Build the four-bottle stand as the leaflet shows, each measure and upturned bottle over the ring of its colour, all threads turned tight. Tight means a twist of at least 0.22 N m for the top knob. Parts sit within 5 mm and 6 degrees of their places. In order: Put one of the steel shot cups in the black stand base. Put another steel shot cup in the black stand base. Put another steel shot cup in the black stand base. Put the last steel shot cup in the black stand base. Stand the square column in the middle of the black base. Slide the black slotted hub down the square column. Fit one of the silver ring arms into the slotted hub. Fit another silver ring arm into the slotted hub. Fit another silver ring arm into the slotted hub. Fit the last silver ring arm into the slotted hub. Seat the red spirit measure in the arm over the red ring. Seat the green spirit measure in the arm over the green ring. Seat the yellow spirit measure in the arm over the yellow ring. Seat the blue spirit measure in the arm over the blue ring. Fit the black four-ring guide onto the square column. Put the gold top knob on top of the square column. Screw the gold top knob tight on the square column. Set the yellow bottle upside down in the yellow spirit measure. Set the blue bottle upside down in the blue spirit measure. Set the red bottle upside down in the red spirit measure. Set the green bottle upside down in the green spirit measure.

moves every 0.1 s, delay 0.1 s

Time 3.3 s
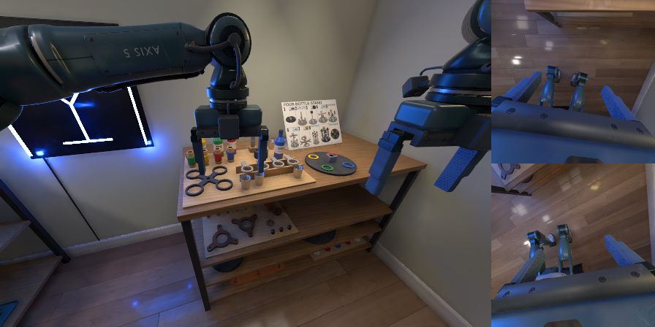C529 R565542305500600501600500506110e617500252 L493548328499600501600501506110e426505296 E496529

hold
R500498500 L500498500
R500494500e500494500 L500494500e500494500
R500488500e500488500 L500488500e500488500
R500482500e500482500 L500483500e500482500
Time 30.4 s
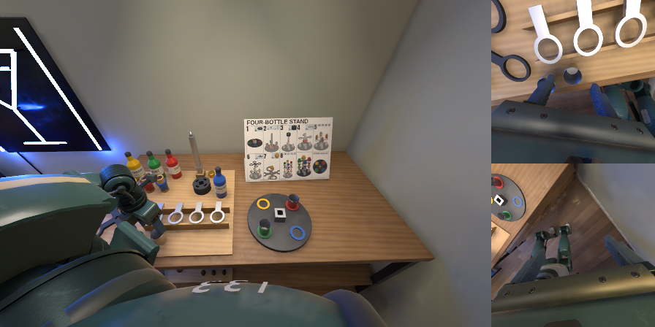C540 R595539257500600500586500449110e609496184 L425628322500600500592500460066e376547271 E530540

L499527500e502490522
L499525500e503490523
L499519500499500500469e502494519
L500510500e502496512
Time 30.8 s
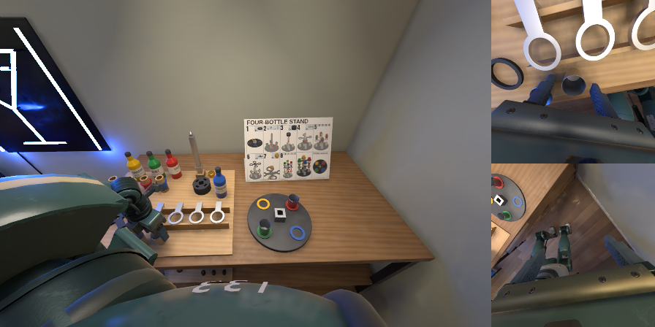C540 R595539257500600500586500449110e609496184 L424639322500600500592500460065e377544279 E530540

Le501498504
L500500500
hold
hold
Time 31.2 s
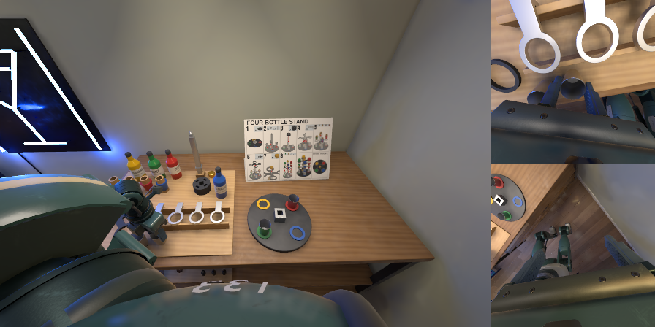C540 R595539257500600500586500449110e609496184 L424641322500600500591500460041e377543282 E530540

L500497500
L500486500501500500493
L502473500501500500504
L507461503500500500500
L514456506e499501491
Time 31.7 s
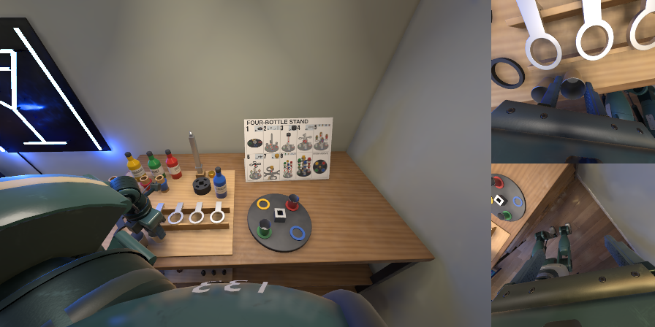C540 R595539257500600500586500449110e609496184 L425635322500600501592500460041e377542278 E530540

L526460511
L538468515
L550483520
L556496523499500500500
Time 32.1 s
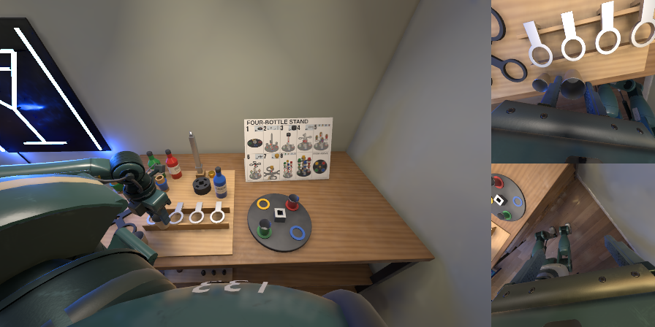C540 R595539257500600500586500449110e609496184 L435619326500600500592500460041e377543282 E530540

L559504524
L559507524500500500500
L559509524
L559509524e552503555
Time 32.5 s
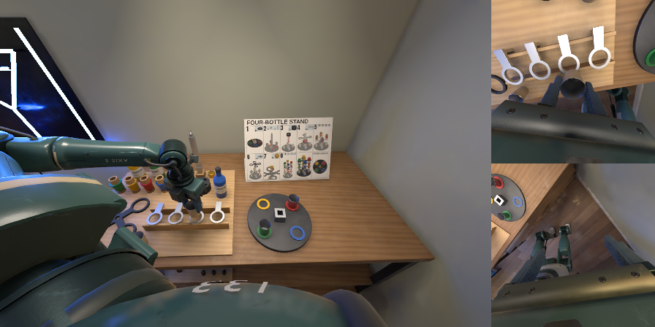C540 R595539257501600500586500449110e609496184 L459619336500600500592500460041e391545311 E530540

L560509525500500500500e556501549
L560509525
L560509525
L560509525
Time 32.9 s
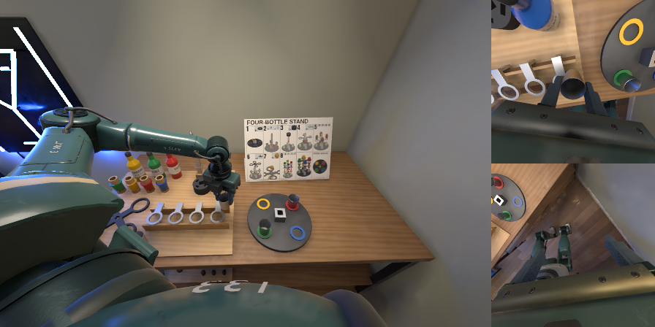C540 R595539257500600500586500449110e609496184 L484623346499600500592500461041e414546332 E530540

L560509525
L558509524
L549511520
L536514515
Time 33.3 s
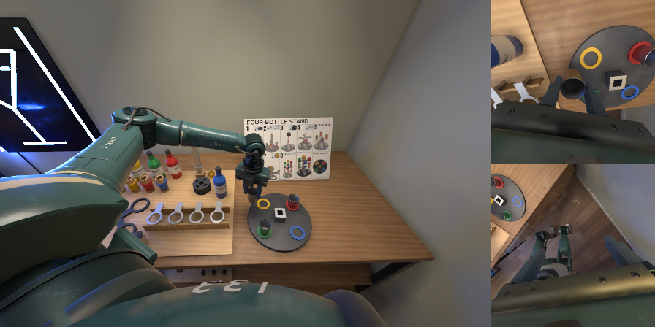C540 R595538257501600500586500449110e609496184 L510626356499600499592500461041e440550341 E530540

L520516509
L506515504
L500510501
hold
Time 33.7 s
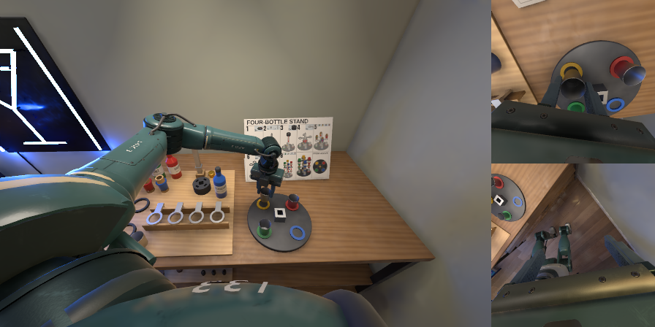C540 R595538257500600500586500449110e609496184 L520632360500600499592500461041e451554342 E530540

hold
L499500500
hold
hold
L499500500
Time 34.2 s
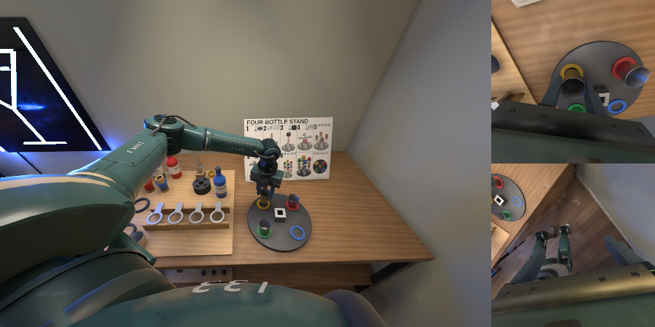C540 R595538257500600500586500449110e609496184 L520634360500600500592500460041e451554342 E530540

hold
hold
hold
L499507498
L498514497
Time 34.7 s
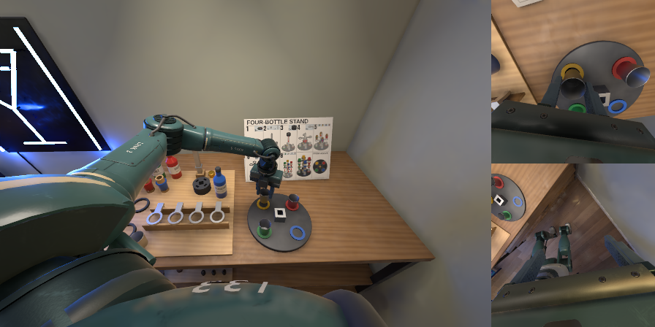C540 R595538257500600500586500449110e609496184 L519634360500600500592500460041e450554342 E530540

L498516497
L500512499500500500519
hold
hold
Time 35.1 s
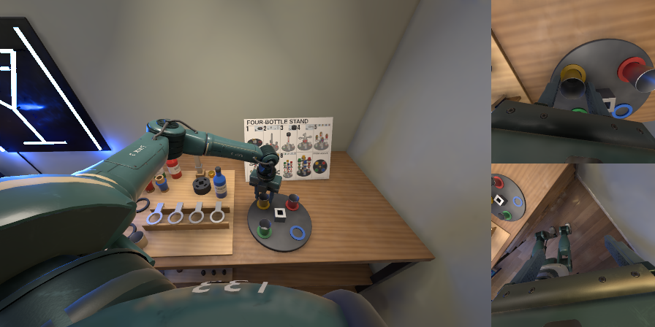C540 R595538257500600500586500449110e609496184 L519640359500600500592500460051e451557341 E530540

L500500500
L500498500
L500487500
L497476499
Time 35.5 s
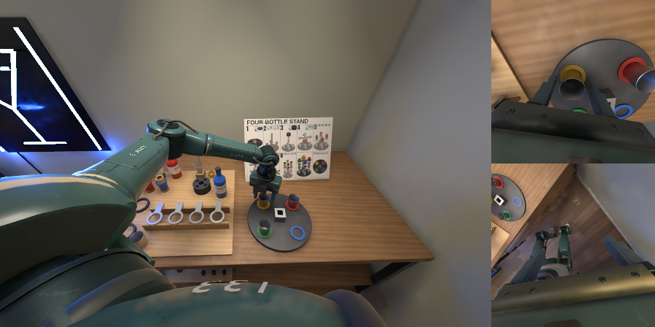C540 R595538257500600500586500449110e609496184 L519639359500600500592500460060e451557341 E530540

L480474493500498500500
L461479485500495500500e459484497
L449487480500494500500e448485492
L444493478500494500506
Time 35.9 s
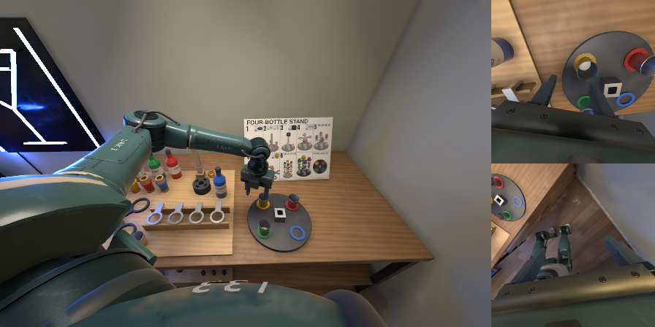C540 R595539257500600500586500449110e609496184 L508629355500600500593500464060e441552341 E530540

L442497477499494500500
L442497478499494500500
L442497478499493500500
L442497478500493500500
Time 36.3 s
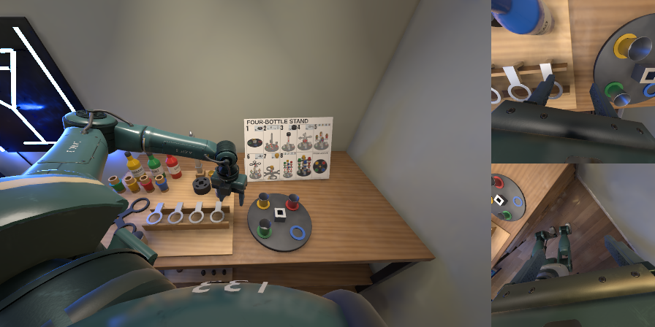C540 R595538257500600500586500449110e609496184 L484627346501600500596500473066e417548334 E530540

L443497478500494501500
L443497478499494501500
L443497479499494500500
L443497479500494500500
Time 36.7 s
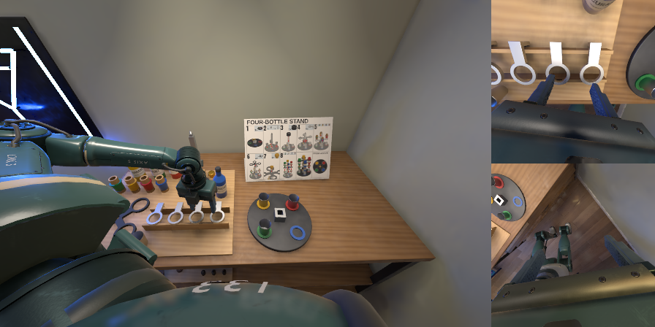C540 R595538257500600500586500449110e609496184 L460626337500600500598500482066e395546317 E530540

L443497479500494500500
L443497479500493500500
L442496479500493500500e478490431
L443496479500494501500e485490432
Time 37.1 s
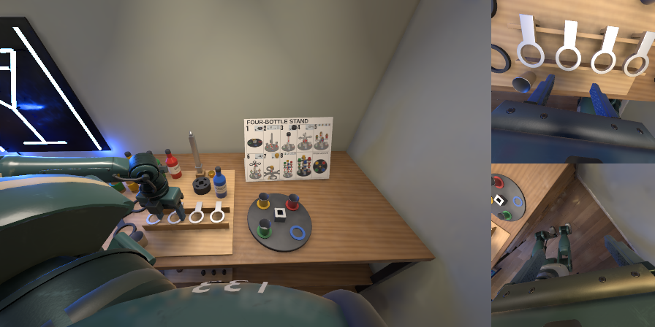C540 R595538257500600500586500449110e609496184 L435625328501600500600499491066e380542290 E530540

L444497480500494501500e493491438
L447499482500494501500
L461505487501495500500
L477512492
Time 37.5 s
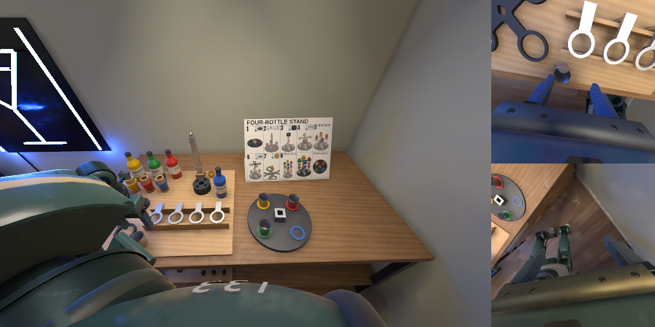C540 R595539257500600500586500449110e609496184 L413624320500600500600500499066e376538264 E530540

L490510496
L497504499
hold
hold
hold
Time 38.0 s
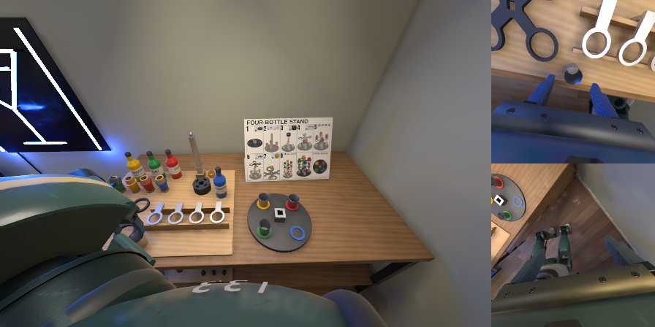C540 R595539257500600500586500449110e609496184 L409627318500600501600500500066e376537260 E530540

hold
L501500500
hold
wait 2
L500508500499499500500
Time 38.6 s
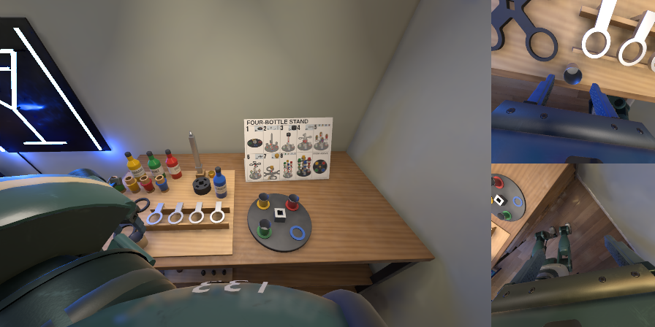C540 R595539257500600500586500449110e609496184 L409627318500600501600500500066e376537260 E530540

L500517501e499505511
L500524501e499509513
L500526500
L500523500
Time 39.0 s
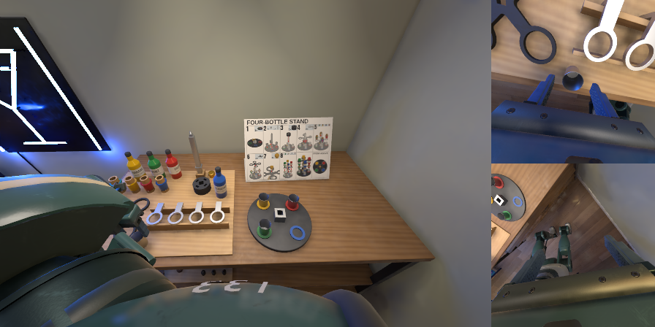C540 R595539257500600500586500449110e609496184 L409634318500600500600500501066e376539264 E530540

L500518500500500500469
L500510500
hold
hold
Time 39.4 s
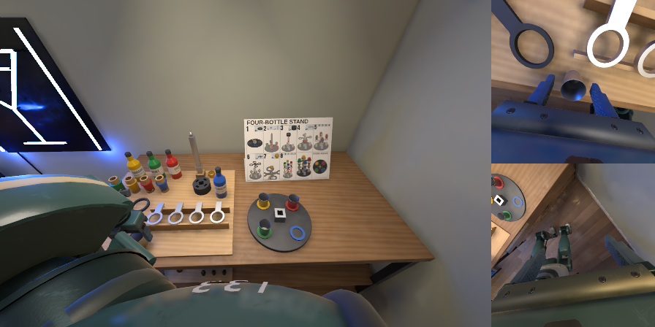C540 R595539257500600500586500449110e609496184 L409641318500600500600500501066e376541269 E530540

hold
L500500500
hold
hold
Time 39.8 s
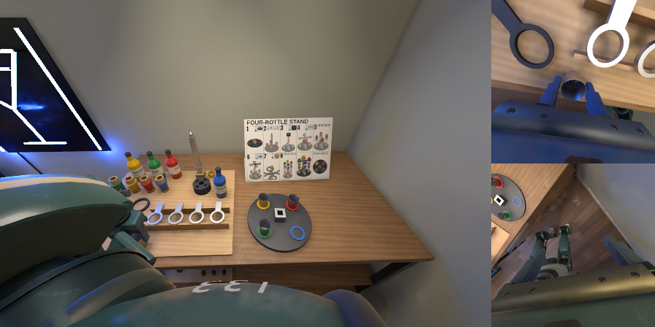C540 R595539257500600500586500449110e609496184 L409641319500600500600500501040e376541269 E530540

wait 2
L500498500500500500495
L503488500
L509477501e500498490
L528477501e501502504
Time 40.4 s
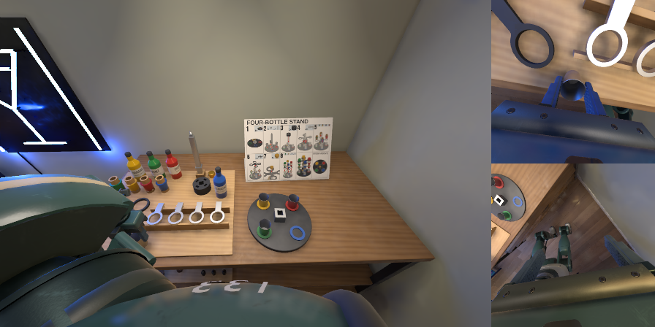C540 R595539257500600500586500449110e609496184 L409639319500600500600500501039e376540268 E530540

L548483503499500500500e501508525
L560488503e504511543
L561489504e508510553
L561490503499500500500e514509559
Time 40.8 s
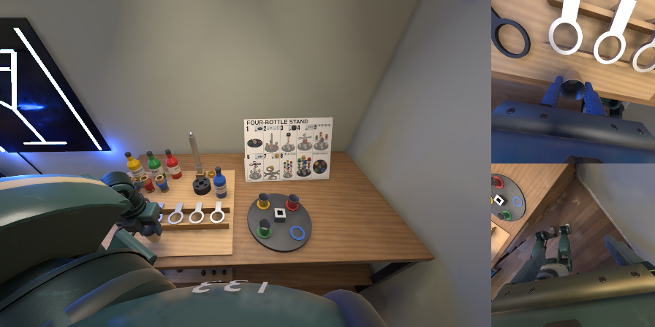C540 R595539257500600500586500449110e609496184 L427631320500600500600500501039e376542276 E530540

L562490504e522508566
L561490504e530505568
L561490504
L561490503499500500500
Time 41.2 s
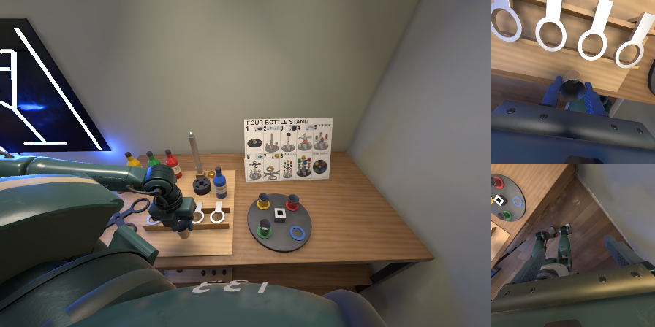C540 R595539257501600500586500449110e609496184 L453627322500600500600500501039e385545303 E530540

L562490504
L562490505500500500500
L562490505
L561490504500500500500e563494537
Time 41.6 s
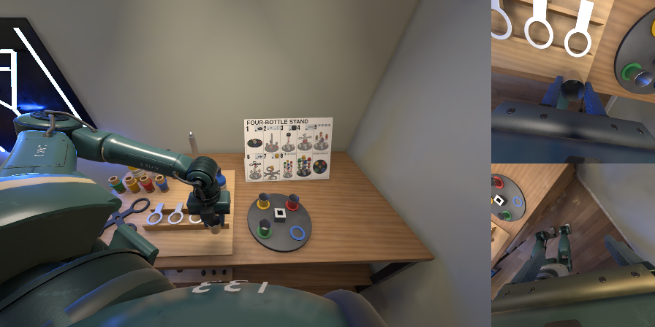C540 R595539257501600500586500449110e609496184 L479623324500600500600500501039e407545328 E530540

L561490504
L561490505
L562490505
L562490505
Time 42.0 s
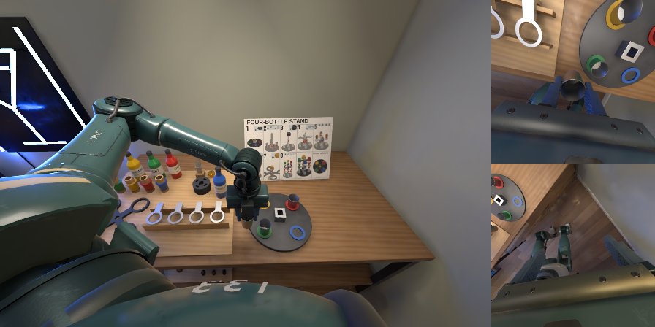C540 R595538257500600500586500449110e609496184 L505618325499600499600501502039e434543340 E530540

L563490505
L563491506
L561495505
L549514504
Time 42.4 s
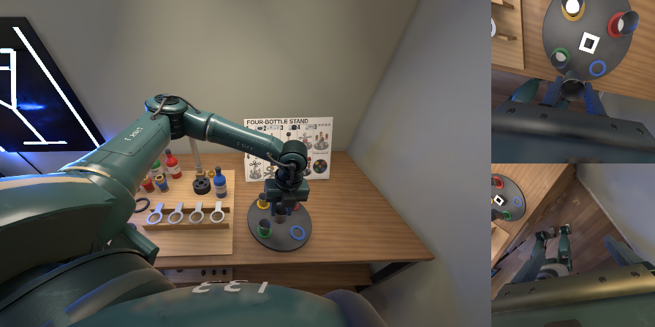C540 R595538257501600500586500449110e609496184 L531614327500600499600500502039e459543343 E530540

L535535503
L517545502e523521493
L506543501e511519495
L499532501501500499500
